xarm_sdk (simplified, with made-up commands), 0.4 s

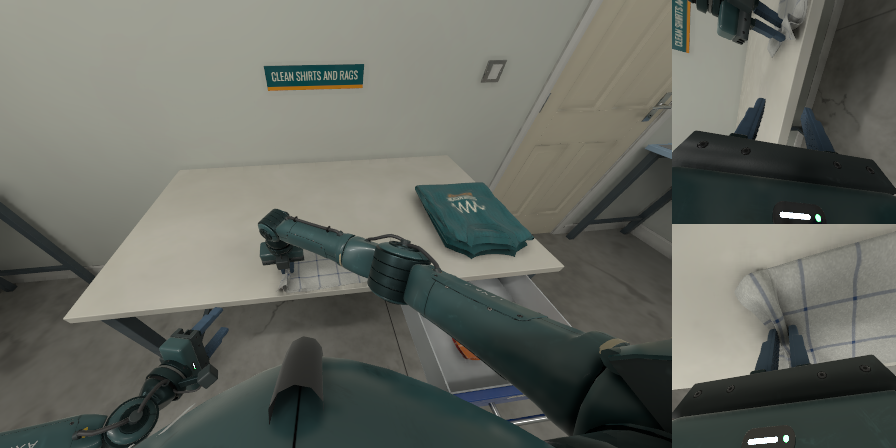R 532 88 815, 13 1 -99, 5 -100 -1, 15. L 373 238 846, 89 -28 -36, -38 -1 -92, 51. Base. Head -7 43. Camera 111 -10 1380, 73 -9 -68, -12 -99 0
right.set_servo_cartesian([532.4, 88.0, 815.3, -179.5, -7.3, 2.6])
right.set_gripper_position(114)
left.set_servo_cartesian([372.8, 238.4, 845.6, -111.4, -6.7, -105.1])
left.set_gripper_position(393)
base.move(0.0, 0.0, 0.0)
head.move(-6.9, 42.9)

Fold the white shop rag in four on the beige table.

right.set_servo_cartesian([532.9, 78.8, 810.4, -180.0, -6.9, 2.2])
right.set_gripper_position(50)
left.set_servo_cartesian([373.3, 238.4, 845.4, -111.5, -6.8, -105.1])
base.move(0.1, 0.0, 0.0)
